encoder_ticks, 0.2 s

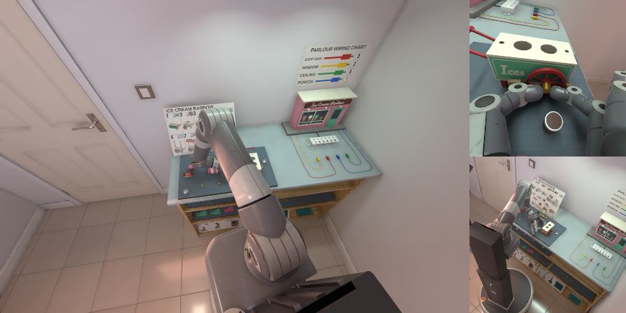R joints -3 69 10 92 -93 102 -143, 507 -135 48, -31 -87 -38, -95 29 13, 9, tips 0 -19 158, 30 112 168, 0 13 160, -30 111 168. Torso joints 869. Base. Head -21 52. Camera 10 130 882, 58 -23 -78, -36 -93 0
2011,2833,2160,3094,988,3206,423,9,0,-19,158,30,112,168,0,13,160,-30,111,168,869,0,0,2048,1805,2636

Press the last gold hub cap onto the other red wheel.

2012,2833,2159,3095,988,3205,423,0,0,-17,157,30,115,165,0,11,160,-30,111,168,869,0,0,2048,1806,2636
